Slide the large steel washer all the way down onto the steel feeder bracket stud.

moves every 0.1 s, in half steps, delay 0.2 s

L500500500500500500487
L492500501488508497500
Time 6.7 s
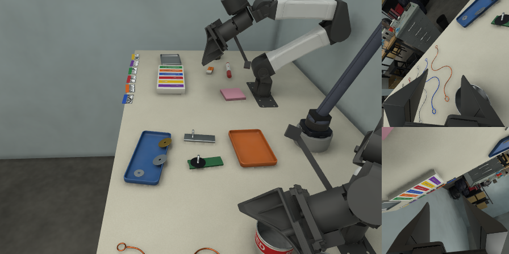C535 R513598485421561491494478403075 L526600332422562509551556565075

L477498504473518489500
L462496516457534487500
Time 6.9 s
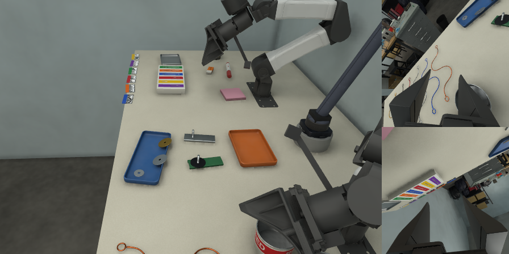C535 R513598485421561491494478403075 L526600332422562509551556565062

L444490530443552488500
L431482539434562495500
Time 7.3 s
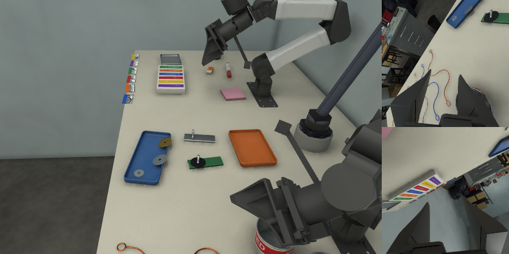C535 R513598485421561491494478403075 L522600339429569516567559545062

L427496560436574511500
L425496562440574517500
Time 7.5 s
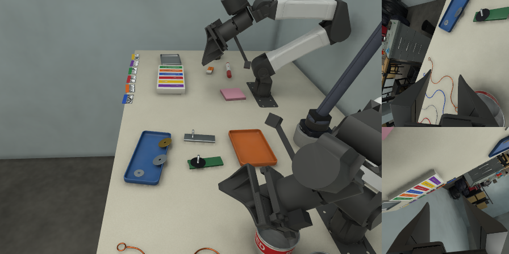C535 R513598485421561491494478403075 L519600342432571519572562531062

L424498564441574522500
L422500566443574526500
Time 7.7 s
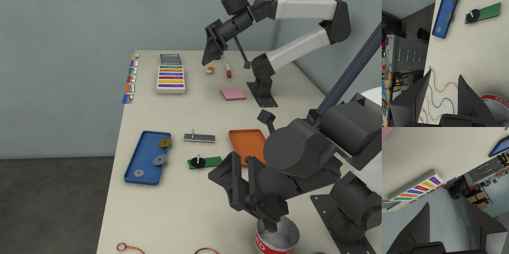C535 R513598485421561491494478403075 L515600349436573524576564506062

L424504566445574526500
L430510567445574524500
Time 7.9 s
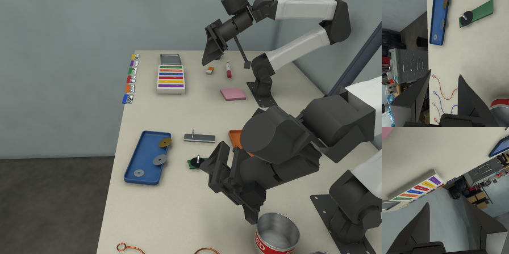C535 R513598485421561491494478403075 L511601354438574527574566487062

L436516565443574520500
L443522564442576516500
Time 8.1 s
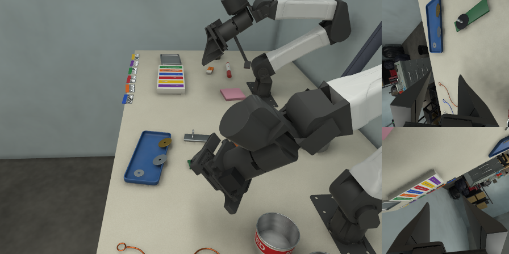C535 R513598485421561491494478403075 L507602360441575530568566469062

L445524560439576509500
L448528555435576503500
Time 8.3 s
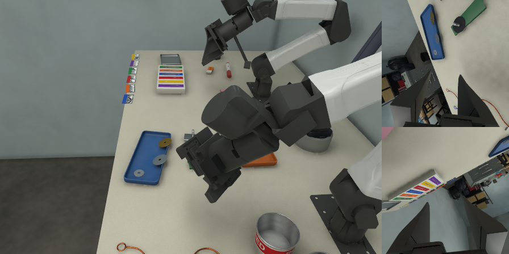C535 R513598485421561491494478403075 L505603364443576531562565456062

L454534549430578494500
L465540546425580484500
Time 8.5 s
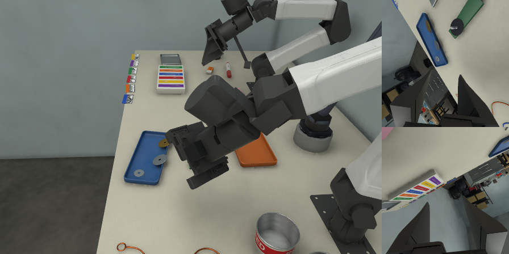C535 R513598485421561491494478403075 L501605369446578532551560439062

L477546544421582471500
L479548546420582463500
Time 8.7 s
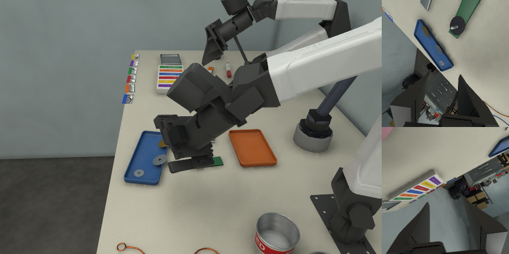C535 R513598485421561491494478403075 L495606375451582529536549421062

L472548549420580459500
L473546547428572460500
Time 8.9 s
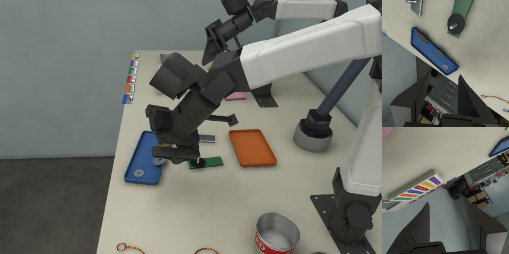C535 R513598485421561491494478403075 L491608380459588524524535409062

L480544538438560463500
L494538521451546468500
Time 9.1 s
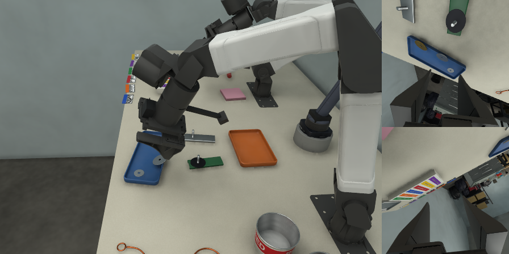C535 R513598485421561491494478403075 L486610385468593516510520403062

L505532507463532474500
L513522493472522479500
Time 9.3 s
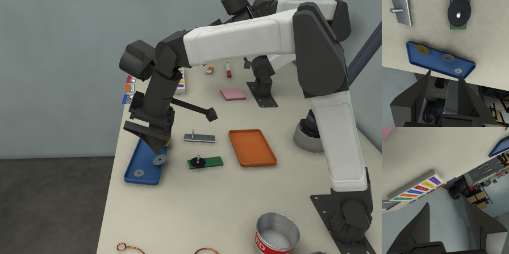C535 R513598485421561491494478403075 L483612389472595511501512401062

L511514489
L507510489
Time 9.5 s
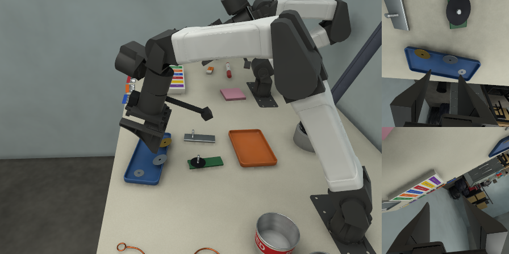C535 R513598485421561491494478403075 L483614391479598505493504400062

hold
hold
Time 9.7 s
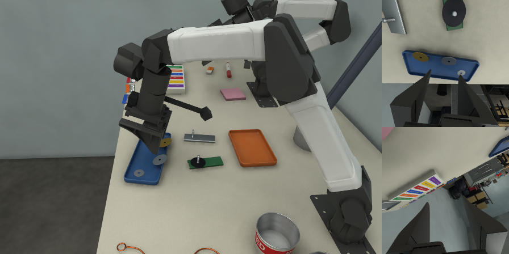C535 R513598485421561491494478403075 L484614390481598503491501400062

hold
hold
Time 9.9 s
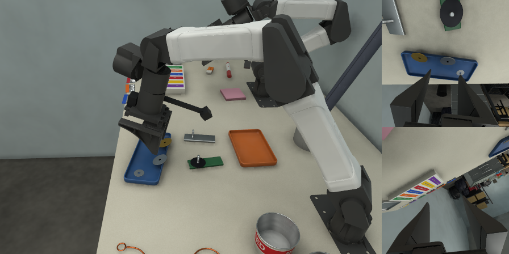C535 R513598485421561491494478403075 L484614390482598502491500400062

hold
hold
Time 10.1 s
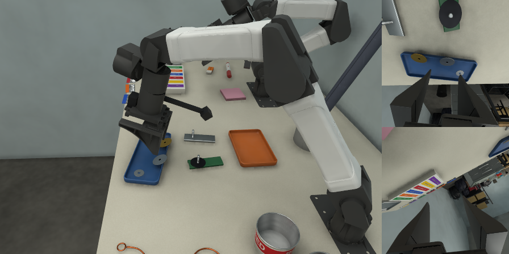C535 R513598485421561491494478403075 L484614390482598502491500400062

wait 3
L499542494499494490495
L499572490502486484500
L499586488504484480500
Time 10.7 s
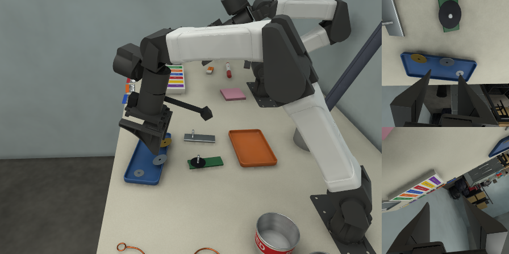C535 R513598485421561491494478403075 L484614390482598502491500400062

L503586490504484478500
L507574489502486480500
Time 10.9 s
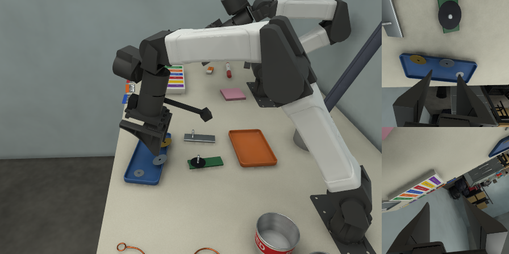C535 R513598485421561491494478403075 L484617389485599501492500400057

L515554490502488482500
L517538496502492486500
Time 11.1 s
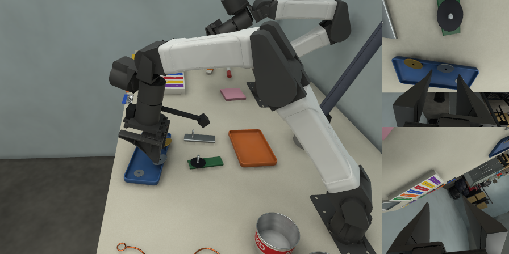C535 R513598485421561491494478403075 L484623388490599501496500400057

L516528500501494488500
hold
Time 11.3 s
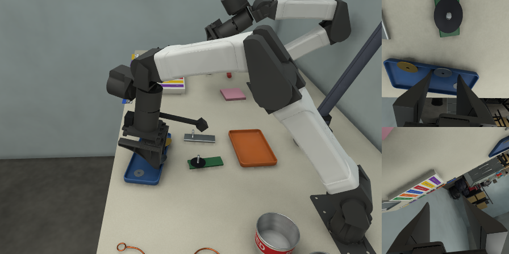C535 R513598485421561491494478403075 L485624387491600501497500400057

hold
hold
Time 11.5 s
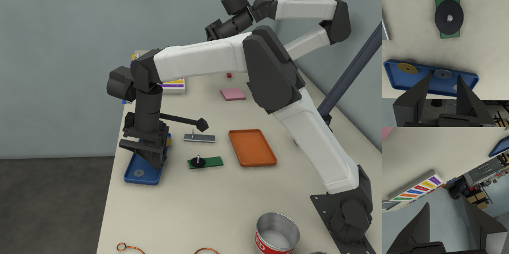C535 R513598485421561491494478403075 L485624387492600501498501400057

L510524497
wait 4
L500512498498498498495
L490502499497500506500
L488500501
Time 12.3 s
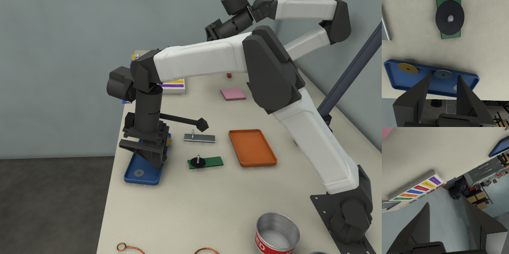C535 R513598485421561491494478403075 L485624387492600501498501400057

L488498501497500506460
L488498501499500506460
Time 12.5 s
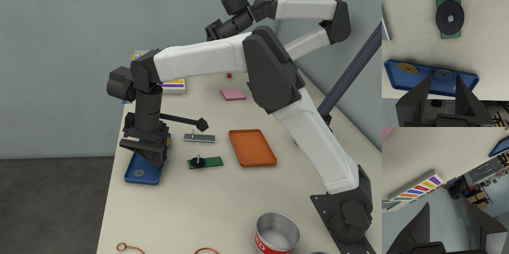C535 R513598485421561491494478403075 L485624387492600501498501400052

L488498499499500506490
L488498501499500506490
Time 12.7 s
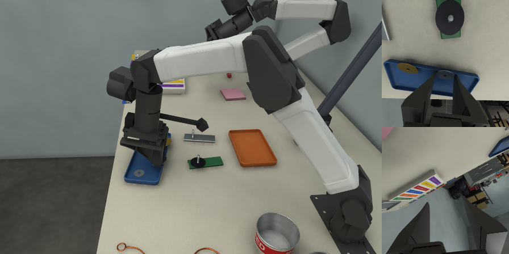C535 R513598485421561491494478403075 L485624388492600501498501400039

L488498501499500506490
hold
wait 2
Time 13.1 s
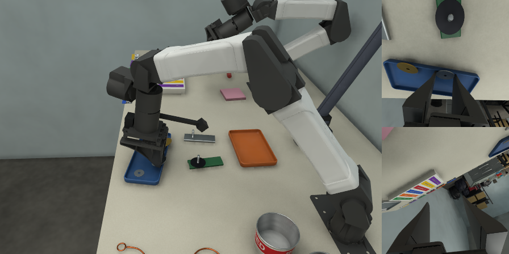C535 R513598485421561491494478403075 L485624388491600501498501400039

hold
L481466506502498514500
L473438511505498525500
L477424524506498533500
L486412537510500541500
L507414561509502547500
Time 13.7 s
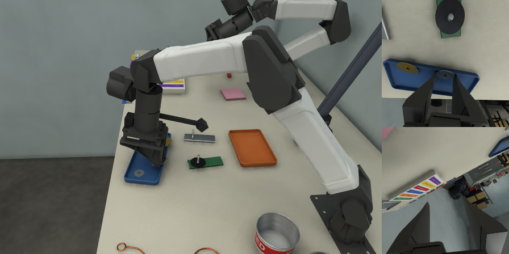C535 R513598485421561491494478403075 L484624388491600501498501400039

L535428584509506547500
L553450600509508547500
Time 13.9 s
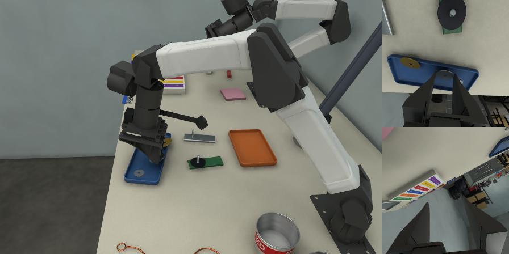C535 R513598485421561491494478403075 L483620389485599502498502400039

L561468607509508547500
L565482606509508545500
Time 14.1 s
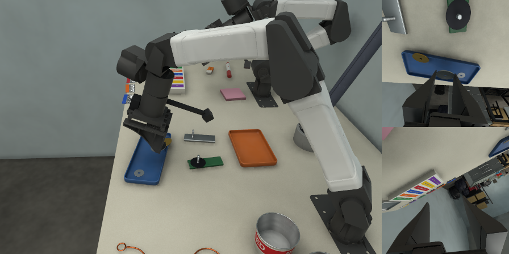C535 R513598485421561491494478403075 L487614394474597505495504400039

L561488599511508545500
L553490588510506541500
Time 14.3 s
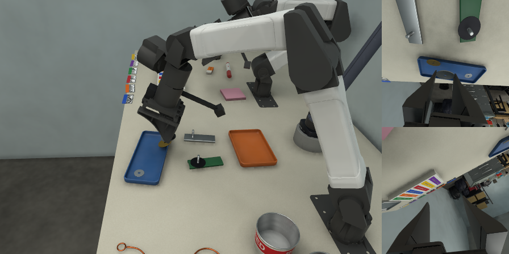C535 R513598485421561491494478403075 L492613400470595507491504400039

L542492575510504535500
L526488557509502529500
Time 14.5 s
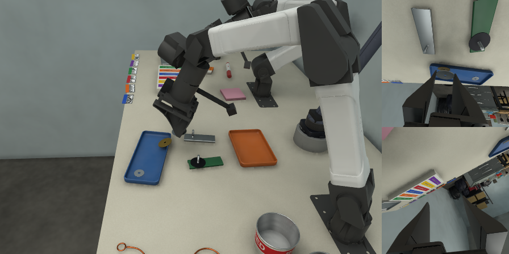C535 R513598485421561491494478403075 L500614408462592509486504401039

L510486539
L499482524506498519500
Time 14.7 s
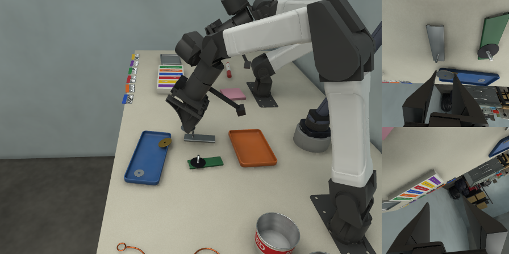C535 R513598485421561491494478403075 L504615413457590511483504402039

L494480513
hold
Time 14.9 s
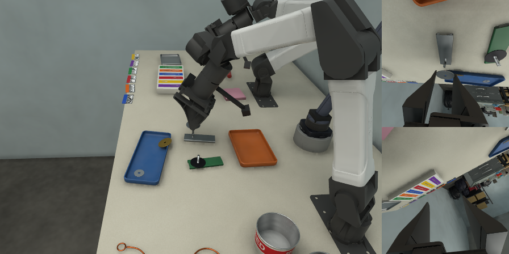C535 R513598485421561491494478403075 L506615416455588513481505402039

hold
hold
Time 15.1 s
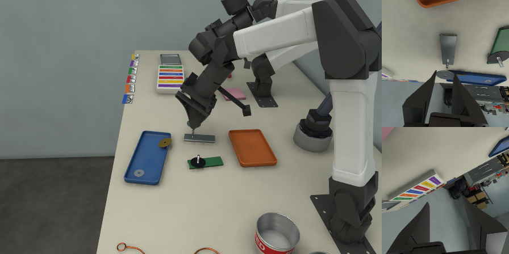C535 R513598485421561491494478403075 L506615416453587513482505402039

hold
hold
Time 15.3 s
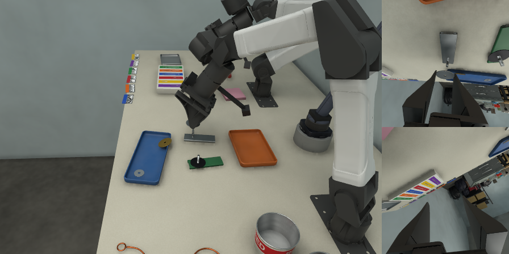C535 R513598485421561491494478403075 L505614416452587513482505402039

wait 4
L498510496498498500500
L499532490491498495500
L501540488489498493500
L502546486
L503544488489498493500
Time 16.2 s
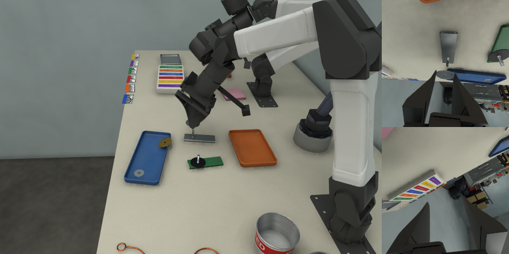C535 R513598485421561491494478403075 L505615416452587512482504402039

L503532488
hold
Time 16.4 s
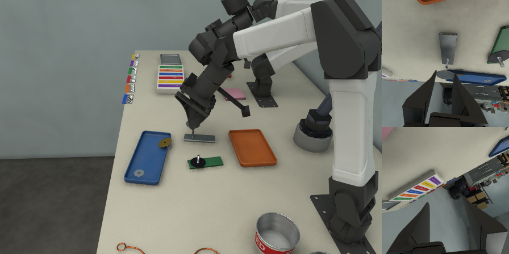C535 R513598485421561491494478403075 L505616416453588511482503402039

L501516490494498497500
hold
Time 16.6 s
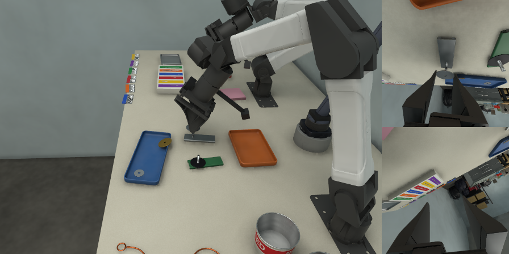C535 R513598485421561491494478403075 L505619415454588510482502402039

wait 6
L498516496496496498500
L498516498498496498500
L498520500
L498524498496496496500
L496524496496494498500
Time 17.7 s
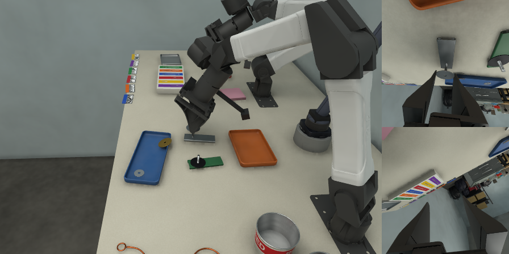C535 R513598485421561491494478403075 L505619415454588510483502402039

L497524494
L495520493496490500500
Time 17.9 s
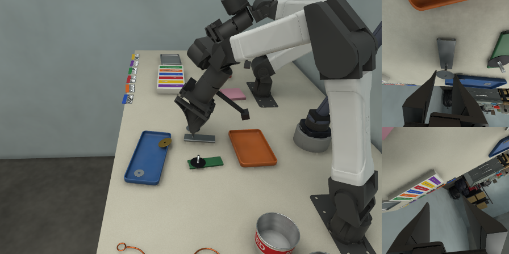C535 R513598485421561491494478403075 L506619415455589509483502401039

L493516493498486500500
L493516493498482500500
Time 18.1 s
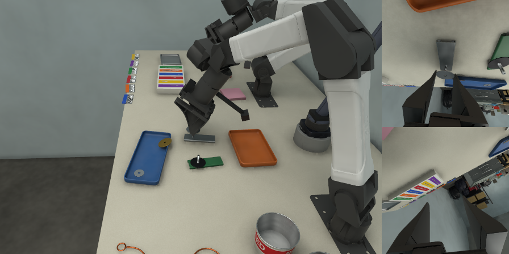C535 R513598485421561491494478403075 L506620415455589509483501401039

L493518493498482500500
L493520493498482500500
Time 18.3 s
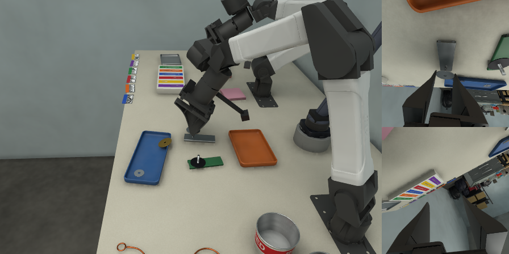C535 R513598485421561491494478403075 L506620415455589508485502401039

L492520495
L498522496496494498500
